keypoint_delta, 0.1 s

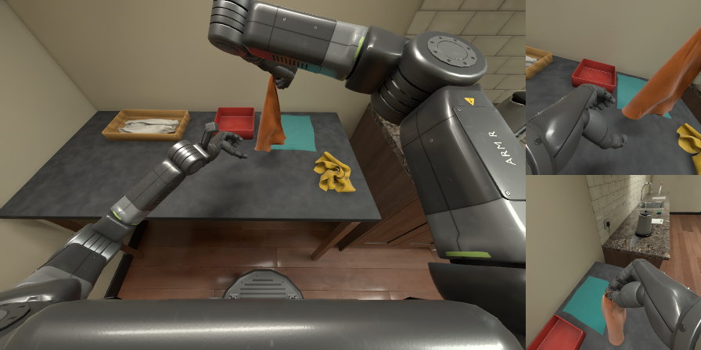R 40 216 522, -7 75 66, 100 0 10, 0, tips 13 44 124, 21 48 125, 4 49 125, -13 47 122, -28 49 109. L -76 447 462, 75 62 25, 31 0 -95, 68, tips 15 -5 124, 21 -88 125, 4 -88 125, -13 -89 122, -28 -91 109. Base. Head 0 53. Camera 593, 0 80 60, 100 0 0

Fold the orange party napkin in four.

R500500500496500499505500500t507534482i497481490m501490494r500501500l501500501 L499502531492503481513503478t500500500i500500500m500500500r500500500l500500500 B500500500
